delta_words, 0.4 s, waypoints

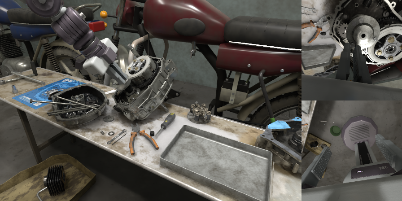R 9 -87 34, 0 100 0, 29 0 -96, 104. L -86 249 599, 54 80 26, 29 -47 83, 9. Camera 406, 0 47 88, 100 0 0

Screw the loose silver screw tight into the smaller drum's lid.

R right 0 L left 5 down 4 near 3 tipaway 31 cw 45 tipleft 15 close 3
